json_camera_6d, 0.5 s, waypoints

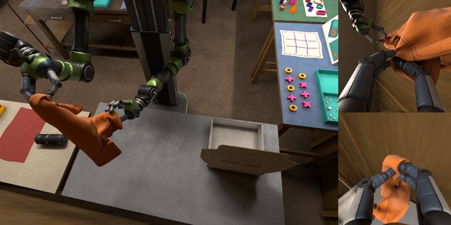R -350 -34 533, 37 88 -30, -93 36 -10, 0, tips 0 -5 141, 12 9 145, -12 7 144. L -232 -1 745, -57 11 -81, -2 99 15, 0, tips 0 4 141, 12 -6 144, -12 -5 144. Base. Camera 1943, -9 -47 -88
{"right": {"position": [-0.350, -0.034, 0.533], "rotation": [-0.021, -0.312, -0.950, -0.928, 0.359, -0.097], "gripper": 0.000, "thumb": [0.000, -0.005, 0.141], "index": [0.012, 0.009, 0.145], "middle": [-0.012, 0.007, 0.144]}, "left": {"position": [-0.232, -0.001, 0.745], "rotation": [-0.821, -0.099, 0.562, -0.016, 0.988, 0.151], "gripper": 0.000, "thumb": [0.000, 0.004, 0.141], "index": [0.012, -0.006, 0.144], "middle": [-0.012, -0.005, 0.144]}, "base": [0.000, 0.000, 0.000]}

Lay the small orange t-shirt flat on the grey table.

{"right": {"position": [-0.390, 0.061, 0.611], "rotation": [0.072, -0.094, -0.993, -0.930, 0.354, -0.101], "gripper": 0.000, "thumb": [0.000, 0.012, 0.131], "index": [0.012, -0.008, 0.136], "middle": [-0.012, -0.008, 0.137]}, "left": {"position": [-0.213, 0.005, 0.729], "rotation": [-0.859, -0.104, 0.502, 0.172, 0.864, 0.473], "gripper": 0.000, "thumb": [0.000, -0.013, 0.131], "index": [0.012, 0.010, 0.136], "middle": [-0.012, 0.010, 0.136]}, "base": [0.000, 0.000, 0.000]}
